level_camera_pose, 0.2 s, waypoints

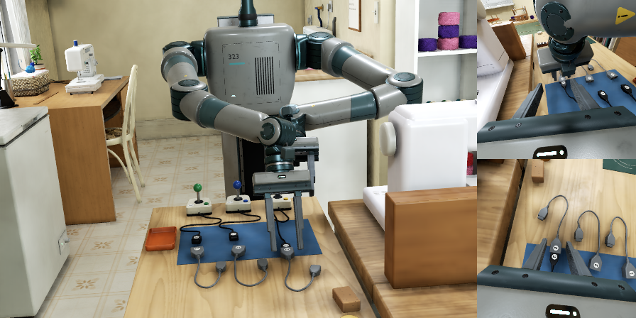R 75 558 1202, 2 89 -46, -100 0 -4, 48. L 106 472 1326, -7 47 -88, -100 -1 8, 70. Camera 587, -2 28 96, 100 6 0
R519639550502589454400500496048 L526618581493547412400499508070

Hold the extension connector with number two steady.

R516623553502589454400500496070
